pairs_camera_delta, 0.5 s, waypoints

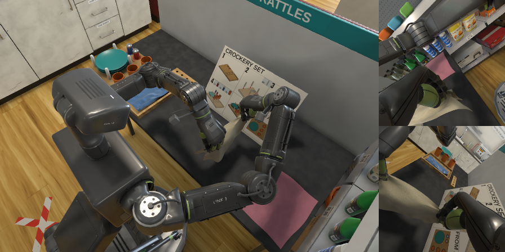R 224 -30 960, -1 57 82, -68 -60 41, 0, tips 13 45 124, 21 50 126, 4 57 124, -13 48 122, -27 50 110. L 73 81 882, 0 58 82, -69 -59 42, 0, tips 16 -39 123, 21 -52 125, 4 -48 126, -13 -47 122, -27 -49 109. Base. Camera 1753, 0 -57 -82

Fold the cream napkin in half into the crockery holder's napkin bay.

R: position x=-1 y=+1 z=-1 rotation rx=-0.2 ry=+0.7 rz=+0.2 thumb thumb_x=+5 thumb_y=+17 thumb_z=-7 index index_x=-1 index_y=-12 index_z=-5 middle middle_x=+0 middle_y=-2 middle_z=+0 ring ring_x=+0 ring_y=+1 ring_z=+0 little little_x=+0 little_y=+0 little_z=+0 | L: position x=+0 y=+0 z=+0 rotation rx=+0.2 ry=+0.0 rz=+0.0 thumb thumb_x=+1 thumb_y=-11 thumb_z=-4 index index_x=-1 index_y=+7 index_z=-3 middle middle_x=+1 middle_y=+6 middle_z=-3 ring ring_x=+0 ring_y=-1 ring_z=+0 little little_x=+0 little_y=-1 little_z=+0 | base forward=+0 left=-1 turn_left=+0.0
